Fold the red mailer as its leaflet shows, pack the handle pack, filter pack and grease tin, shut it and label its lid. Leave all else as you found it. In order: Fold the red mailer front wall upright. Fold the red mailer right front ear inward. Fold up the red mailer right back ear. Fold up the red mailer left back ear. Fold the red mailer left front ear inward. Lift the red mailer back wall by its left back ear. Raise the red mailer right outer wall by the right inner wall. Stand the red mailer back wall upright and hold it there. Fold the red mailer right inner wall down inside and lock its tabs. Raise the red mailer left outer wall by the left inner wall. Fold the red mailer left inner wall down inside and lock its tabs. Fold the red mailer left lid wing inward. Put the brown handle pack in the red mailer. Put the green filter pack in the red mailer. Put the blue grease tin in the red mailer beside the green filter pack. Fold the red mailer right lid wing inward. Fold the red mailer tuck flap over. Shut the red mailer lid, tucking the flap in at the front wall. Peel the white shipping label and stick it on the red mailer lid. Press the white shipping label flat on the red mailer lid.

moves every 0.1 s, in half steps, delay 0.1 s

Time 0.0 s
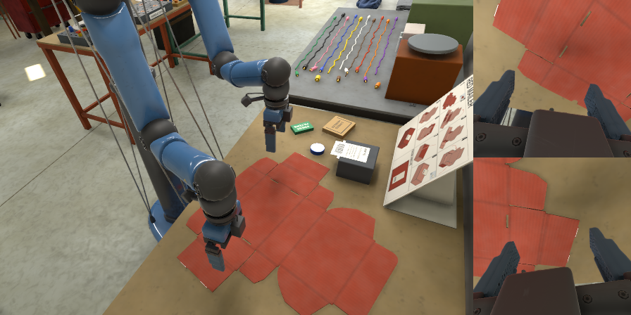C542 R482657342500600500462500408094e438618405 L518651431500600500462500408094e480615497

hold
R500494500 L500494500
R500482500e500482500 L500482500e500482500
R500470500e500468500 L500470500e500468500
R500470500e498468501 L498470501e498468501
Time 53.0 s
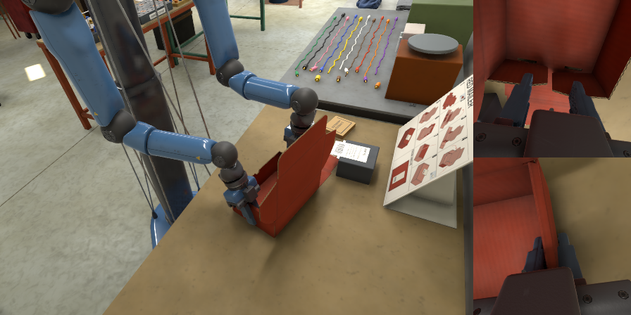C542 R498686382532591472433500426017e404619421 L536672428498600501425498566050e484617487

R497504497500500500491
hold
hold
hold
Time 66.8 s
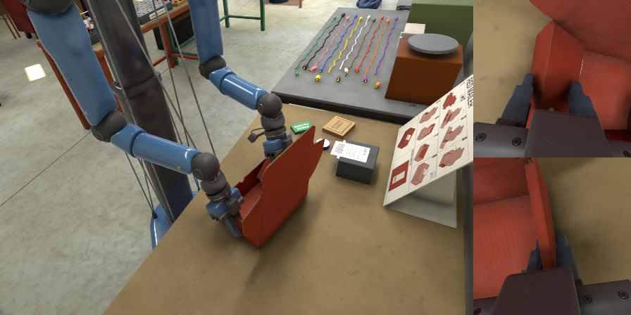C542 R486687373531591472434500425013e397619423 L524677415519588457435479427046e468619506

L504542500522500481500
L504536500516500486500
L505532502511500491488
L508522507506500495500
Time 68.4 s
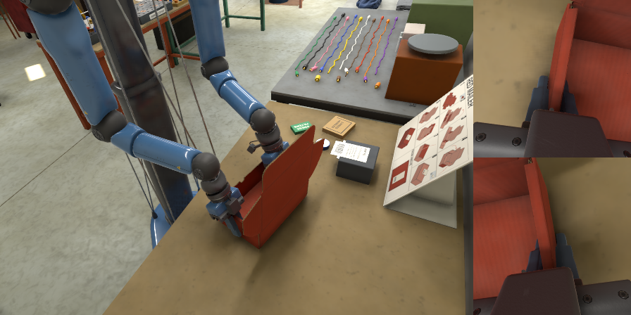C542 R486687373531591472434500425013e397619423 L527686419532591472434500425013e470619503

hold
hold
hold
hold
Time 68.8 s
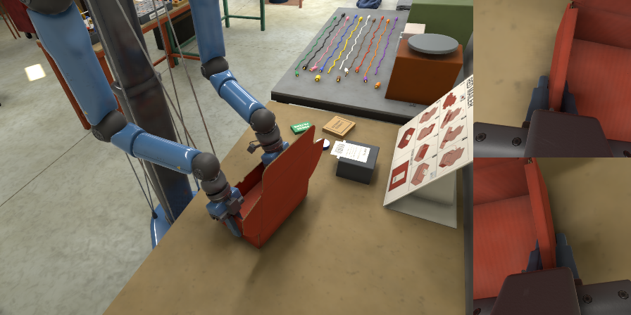C542 R486687373531591472434500425013e397619423 L527686419532591472434500425013e470619503

L499508498500500500509
L499514498
L499520498
L500526500
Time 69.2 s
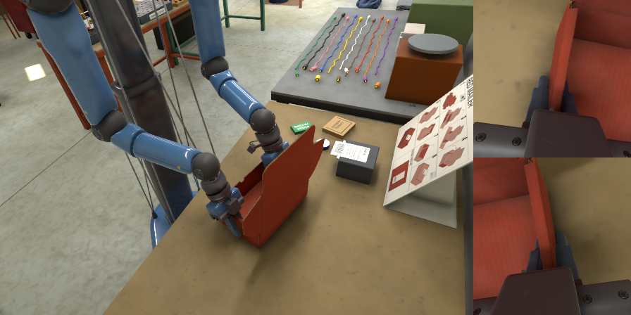C542 R486687373531591472434500425013e398619423 L527686419532591472434500425014e470619503

L500530500
L498534501
L498538501
L498540501
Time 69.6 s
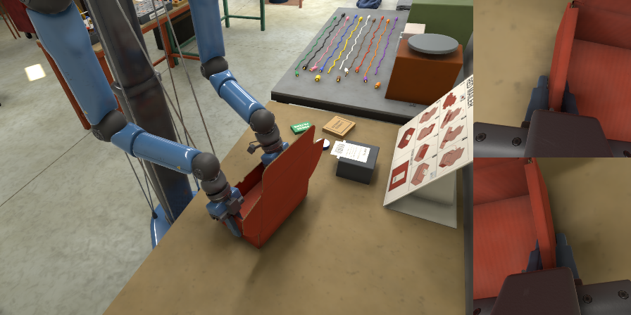C542 R486687373531591472434500425013e398619423 L527687419533590472434500425014e470619503

L498540501
hold
hold
hold
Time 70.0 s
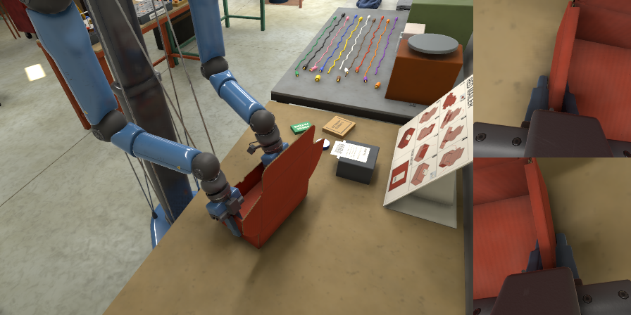C542 R486687373531591472434500425013e398619423 L527687419532590472434500425014e470619502

hold
hold
hold
hold
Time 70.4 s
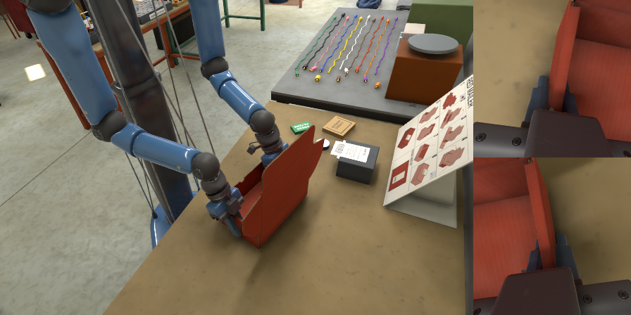C542 R486687373531591472434500425013e398619423 L527687419532591472434501425014e470619502

hold
hold
L500538500
L500540500
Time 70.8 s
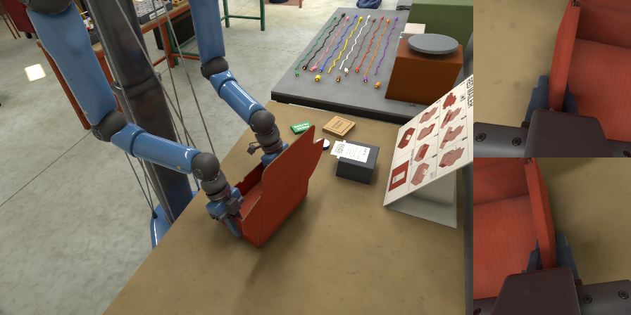C542 R486687373531591472434500425013e398619423 L527688419532591473434501425014e470619502

hold
L500540500
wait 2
L498520501
L498502501500500500517
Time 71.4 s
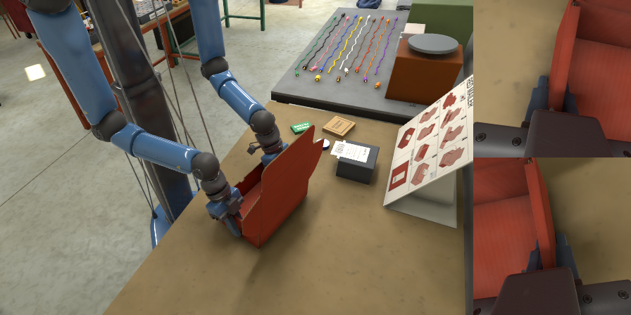C542 R486687373531591472434500425013e398619423 L527688419532591472434500425014e470619502

R500514500 L498496501
L500494500501502497500
L502496504505502482500
L505500506512502468500
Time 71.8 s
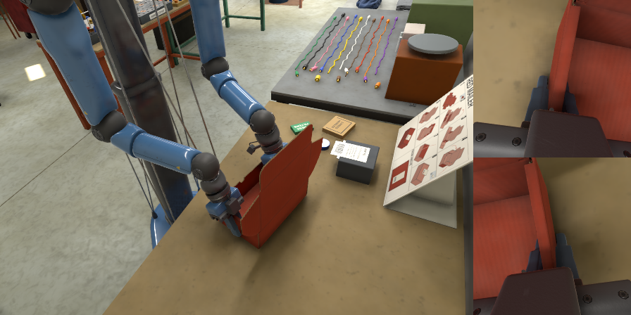C542 R486687373532591472434500425013e397620423 L527687419532591473434501425015e470620503

L508506507514502467500
L507514506509502472500
L502520505505502482500
L498528505500500496503
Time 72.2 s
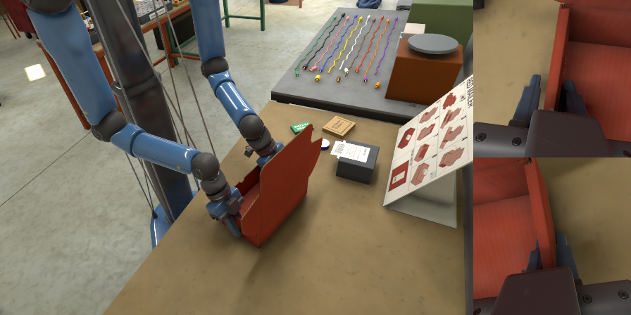C542 R486687373532591472434500425013e397619423 L529686420551584480435522427031e470619504

L493516503491496519500
L487496501481494537500
L483462506483496530500
L477432512490500516500
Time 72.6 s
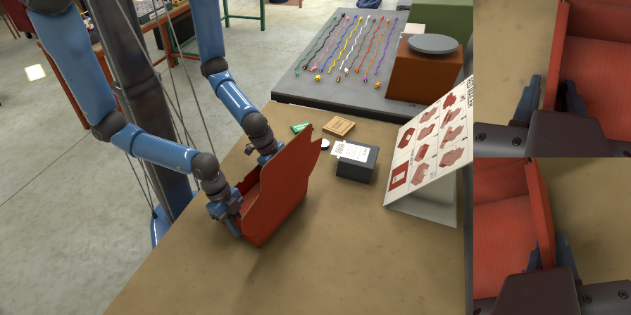C542 R486687373532591472434500425013e397619423 L526686420538589477434509426034e469619504

L479420521491508504500
L487424524489520500466
L512442521484536498500
L541462519480548496500
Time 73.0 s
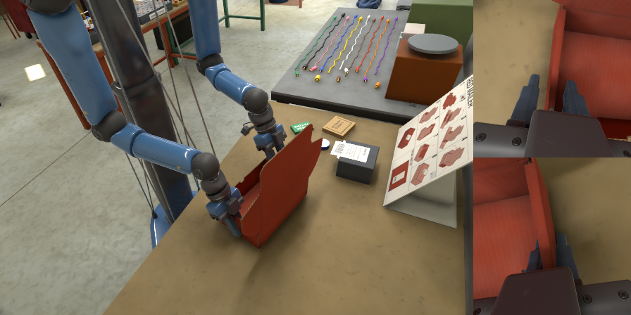C542 R486687373532591472434500425013e397619423 L522670425530590467428498430034e464619513

L562474516478552495500
L570478514476552495500
L569480513476554495500
L567484507478554495500
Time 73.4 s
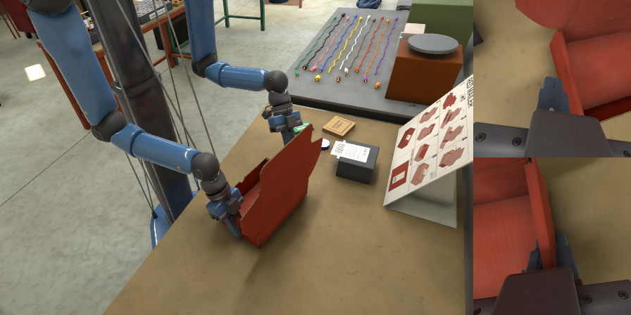C542 R486687373532591472434500425013e397619423 L533663429515581444408491463000e461619509

L566488495478554495500
L562494483478554495500
L559502469478554495500
L554506458478554495500
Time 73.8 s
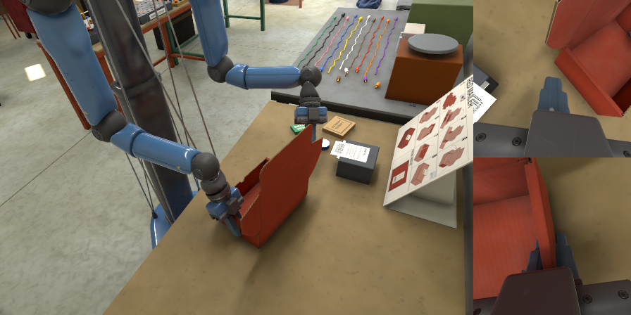C542 R486687373532591472434500425013e397619423 L547660428491569429400492505000e478619499

L541508449478548495500
L524510441483540497500
L496512432490524498500
L470512434
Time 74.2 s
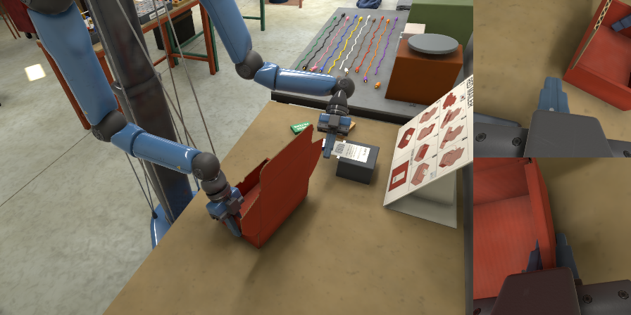C542 R486687373531591472434500425013e397619423 L557662418466558426409499541000e503612489

L454510475
L448504517502496499500
L449502534502486499500
L452502530500474500500
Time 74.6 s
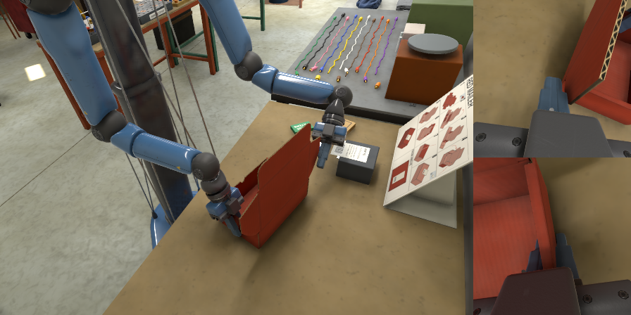C542 R486687373532591472434500425013e397619423 L548663412464557426410500544000e498614489

L447502515500466500500
L442502498501464502500
L440502479499464503500
L446502463498464501500
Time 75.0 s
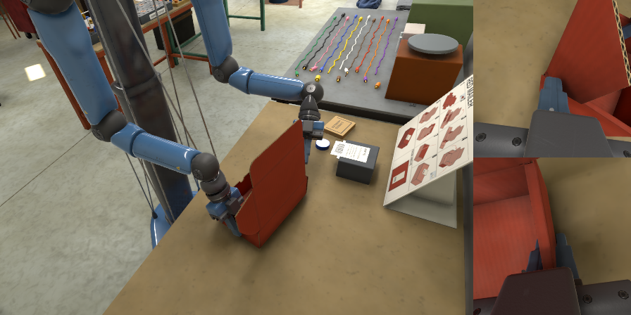C542 R487687373532591473435501424013e397619423 L537663416483558420402501521000e477619499

L462502454500466500500
L478502451500466500500
L490502454498472501500
L502500462498480501500
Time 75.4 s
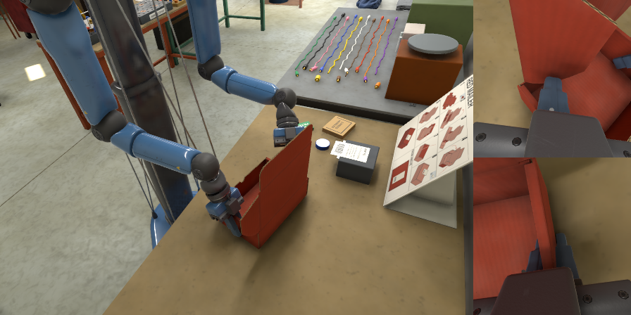C542 R486687373532591472433500425013e397619423 L529663407505558419400501494000e466619506

L515500460500490500500
R499514503500498500521 L523500459
L516502473
L506500495
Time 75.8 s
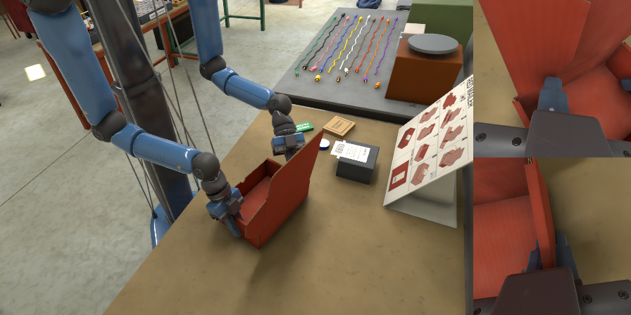C542 R486687373531591472433500426013e397619423 L531663399512558419401500485000e469619503

R499508503500496500500 L489500529500506500500
R499504503 L479500551500514500500
L483502540
hold
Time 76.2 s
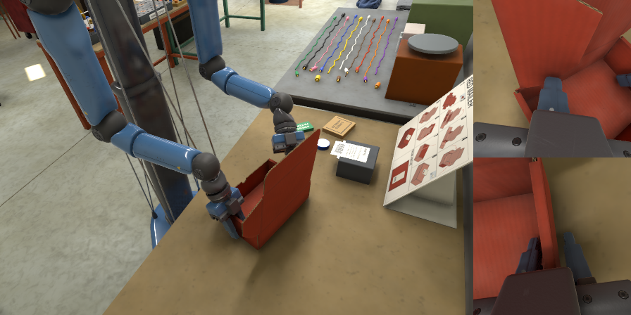C542 R486687373531591472434500425034e397619423 L529663404508558419400501490000e466619506

hold
hold
hold
hold
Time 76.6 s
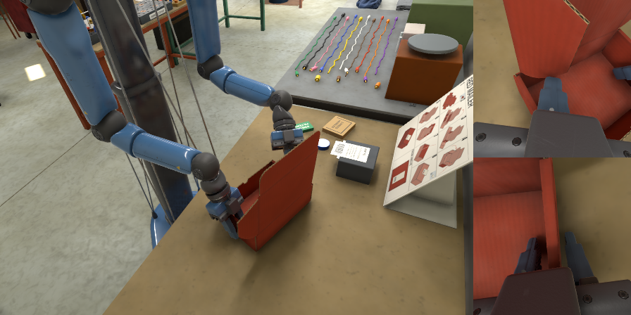C542 R486687373531591472434500425034e397619423 L528663405507558419400500491000e465619507

hold
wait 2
L498500501
hold
hold
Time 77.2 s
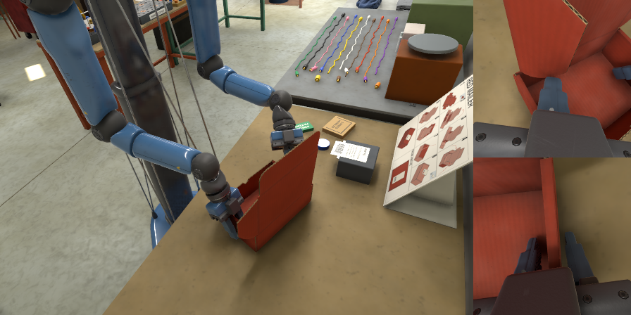C542 R486688373532591472434500425034e397619423 L528663406507558419400500491000e465619507

hold
R500500500 L484496538
R500498500 L468492576
L459488589
R497492503 L459484580
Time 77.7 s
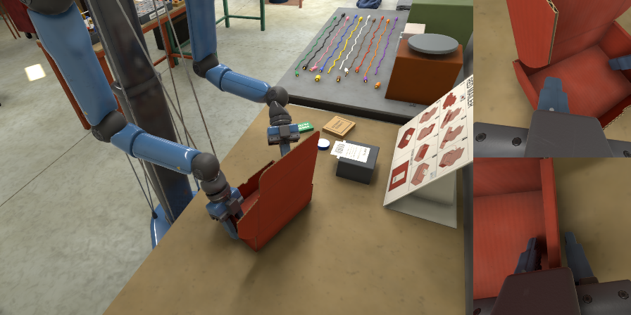C542 R486687373531591473434500425034e397619423 L525662414507558419400500491000e459618511

R488462512 L476488548
R477432521 L493496514
R469420525 L500502500
R466418522
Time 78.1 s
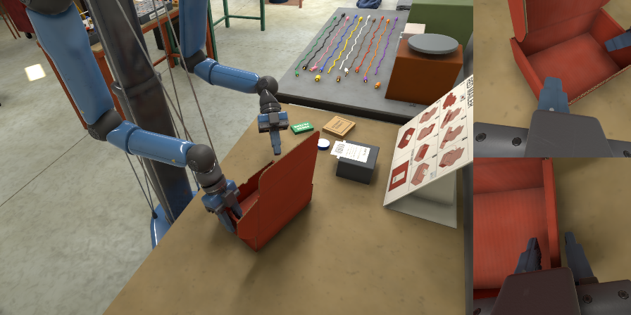C542 R483679375532591472434500425034e392619425 L519660425507558419400501491000e449616516

R462418517 L500500500
R461424511
R474454505
hold
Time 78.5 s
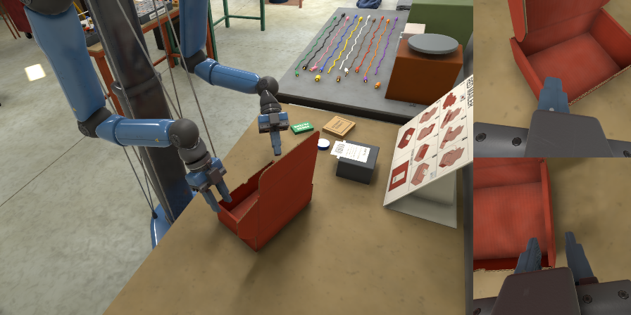C542 R475662379532591472434500425034e384618429 L519660425507558419400500491000e449616516

hold
hold
hold
hold
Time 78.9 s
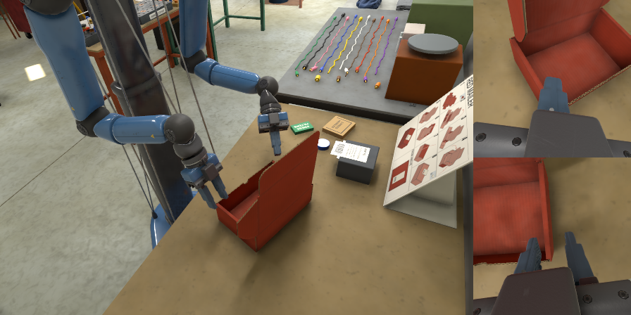C542 R474660379532591472434500425034e384618429 L519660425507558419400500491000e449616516

R468480488503504501526 L536502517501478513540
R438462475504508500500 L574504533505456526540
R429456468504510500500 L587504538507448530540
R429458468505510502500 L584506537507446530540
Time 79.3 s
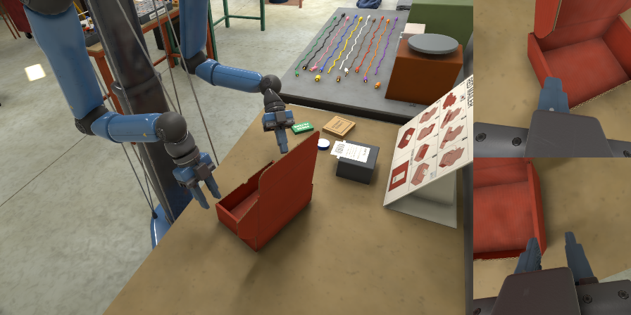C542 R468656377531591473432502427034e382618432 L527660428515560421403491475000e450616514

R429458468505510502500 L583506539507446530540
R430458470505510502500 L581506544509446531540
R430456470505510502500 L573508550509446529540
R429458468505510502500 L564512559507448530536
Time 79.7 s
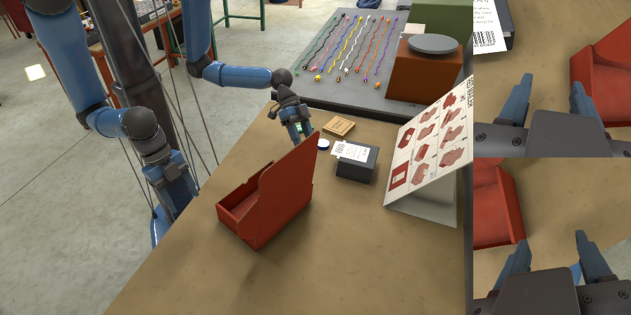C542 R452646370528593475427504432060e382617438 L545662437529569434426473439058e456618509

R427458469505510502500 L555514569507448530500
R432460471505510502500 L550516576509446529500
R459474481 L548516577509446529500
R488492492501502502500 L546518578507446530500
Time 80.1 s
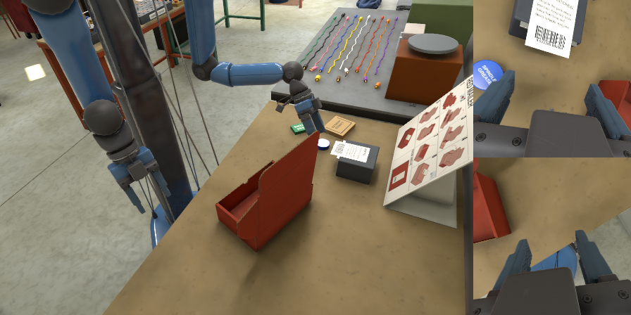C542 R436637363526594477422506438060e388617440 L558665452536580451463464414094e461619505

R499500498 L546518578507448530500
L546516578509448531500
L547516580509448531500
L546518578507446530500
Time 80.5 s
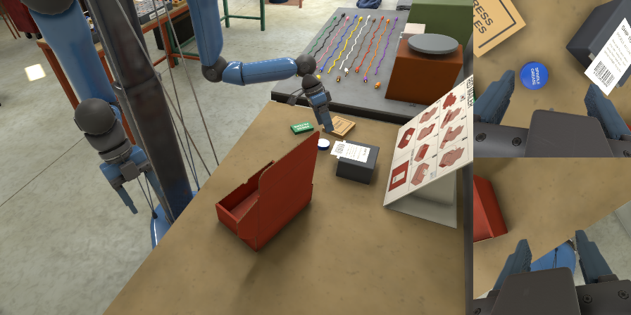C542 R435636362525594477421506439060e389617440 L568669469532590470509466407094e471619502

L549520574507446530500
L554522570509448529500
L558528561509448529500
L558530551508452527500
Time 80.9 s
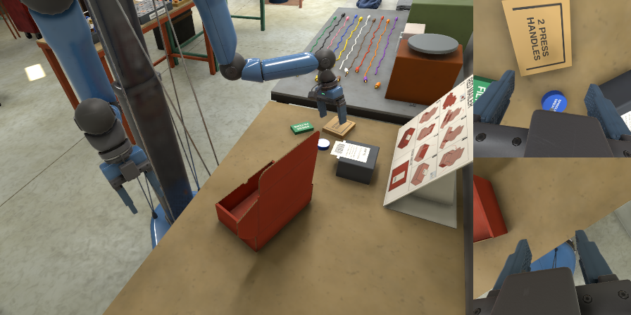C542 R435636362525594477421506439060e389617440 L580673486519597485552477418094e489617501

L537518529506470517500
L512506508
hold
hold
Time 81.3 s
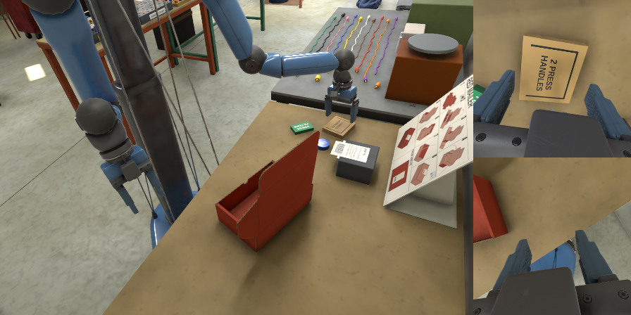C542 R435636362525594477421506439060e389617440 L588678493508599492573489432094e503613501

hold
hold
L500522500497500499500
L497540499
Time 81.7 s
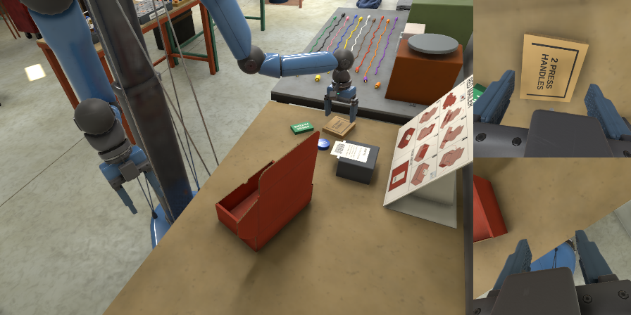C542 R435636362525594477421506439060e389617440 L587678493508599492572489432094e503613501

L497542499
L499532498
L505518496
L508506494502500499500
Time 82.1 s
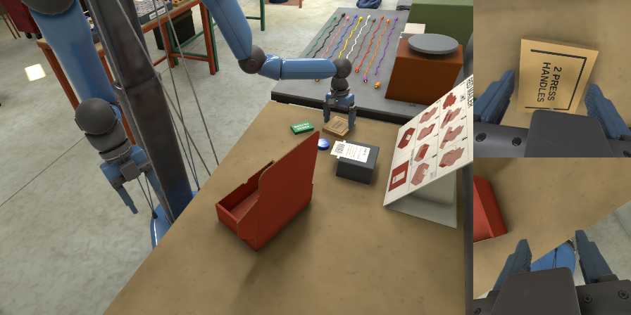C542 R435636362525594477421506439060e389617440 L587686493509599491572488432094e504613501

L506506495509500509500
L503512497516500517500
L501514497512500512500
L500514500504500505500
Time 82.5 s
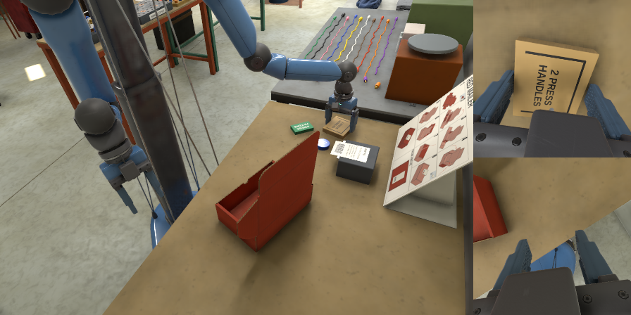C542 R435636362525594477421506439060e389617440 L588688492502600498573497431094e510610499

L498508501
hold
L498500501
L500500500500500500497
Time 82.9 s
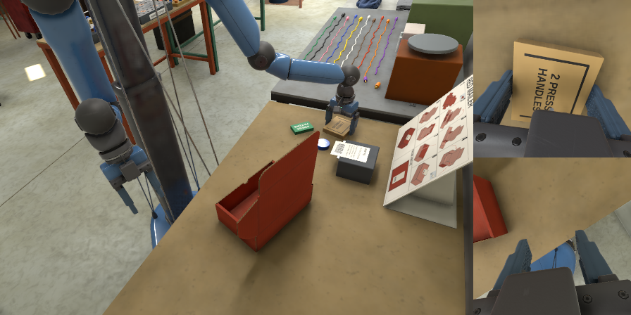C542 R435636362525594477421506439060e389617440 L588690492500600500573499431094e512609498

L500500500500500500496
hold
L500500500
L500500500500500500497
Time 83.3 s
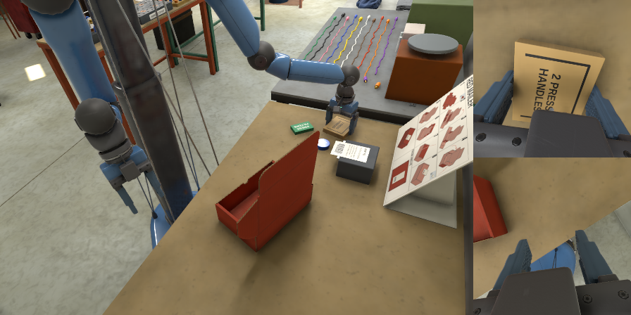C542 R435636362525594477421506439060e389617440 L588690492500600500573499431090e512609498

hold
hold
hold
L500476500
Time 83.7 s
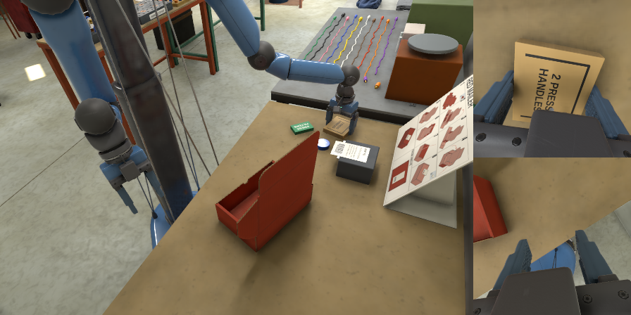C542 R435636362525594477421506439060e389617440 L588690492500600500573499431089e512609498

L494452496500502500500
L471446480500512500500
L443448462500522500500
L431448454500528500500
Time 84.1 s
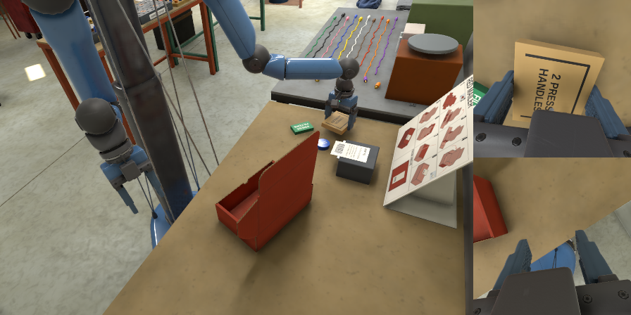C542 R435636362525594477421506439060e389617440 L584681489500600500568499427089e507612498

L430448452500528500500
L430450452500528500500
L430452452501528502500
L426460452499530503500
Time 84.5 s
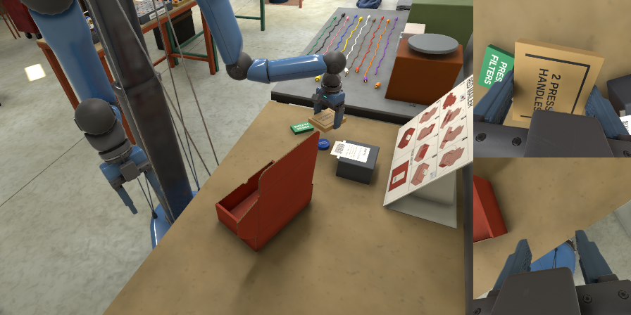C542 R435636362525594477421506439060e389618440 L569670478501600500551499414089e492617497

L421468452498530501500
L418478454500528500500
L415486453501528502500
L415492453501528502500
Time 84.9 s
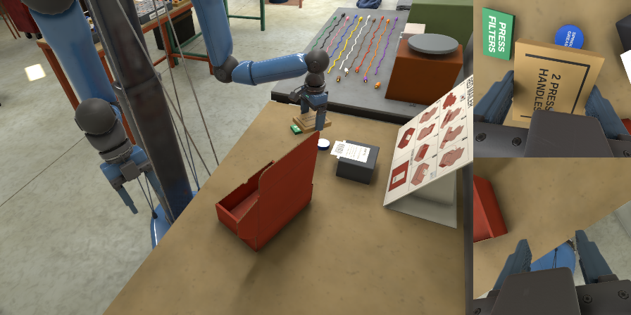C542 R435636362525594477421506439060e389618440 L552663468501600500531500405089e480619498

L415496453498528501500
L413498454498528501500
L413496454501528502500
L413496454501528502500
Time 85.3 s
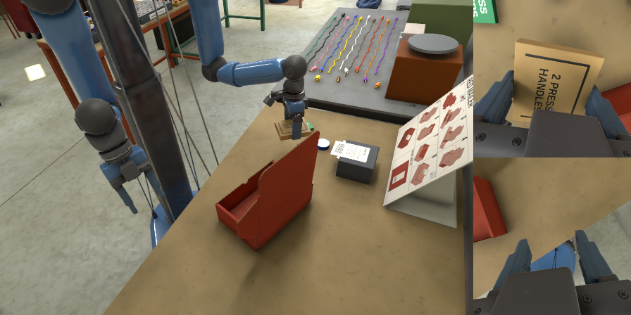C542 R435636362525594477421506439060e389618440 L533662457500600500511500401089e470619502

L415496453498528501500
L415496453498528501500
L414496451498528501500
L414496451498528501500
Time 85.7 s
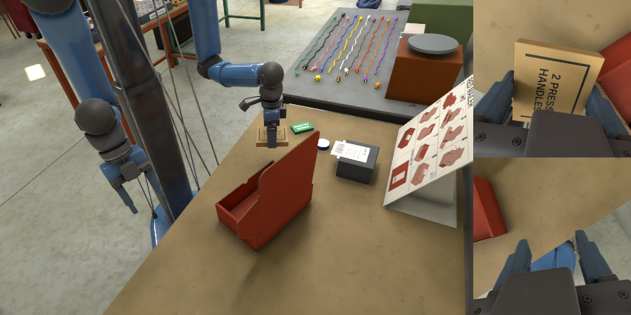C542 R435636362525594477421506439060e389617440 L514661447500600500489500401089e465619508

L419496447499530503500
L433500434501530502500
L450502419500532500500
L472504408498532501500
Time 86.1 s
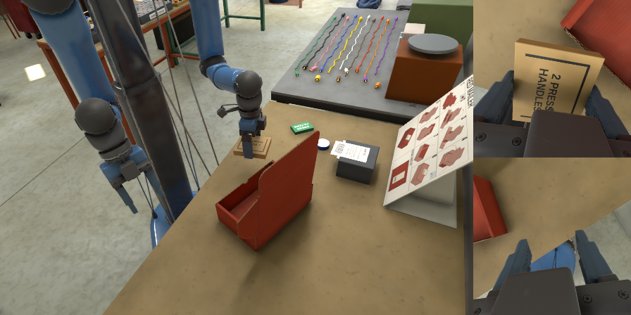C542 R435636363525594477421506439060e389617440 L498661434500600500467500405089e468619508

L491506401499530503500
L500508402499528503500
L502508403498528501500
L502506403500528500500
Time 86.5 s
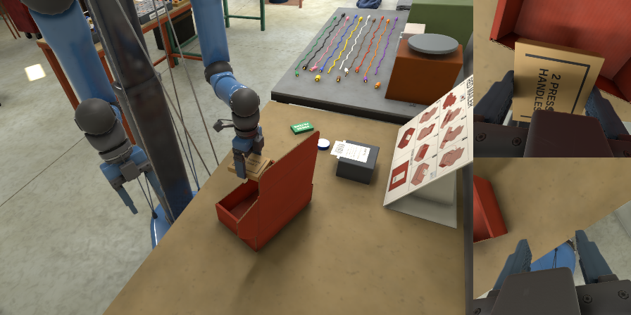C542 R435636362525594477421506439060e389617440 L496663413499600500447500415089e474619491

L502504403500526500500
L502506403498526501500
L502506411498526501500
L502502446497516499500
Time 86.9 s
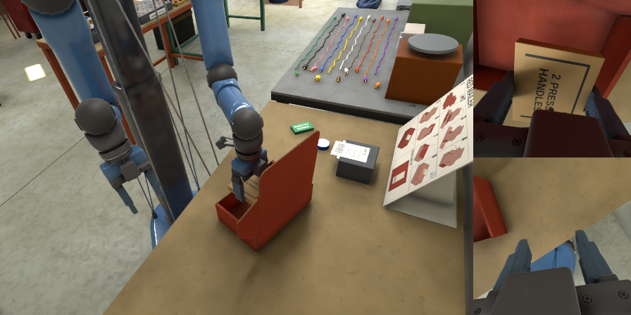C542 R435636362525594477421506439060e389617440 L497664391499600500430500428089e478614471

L501498482
hold
hold
L499500503500500500500
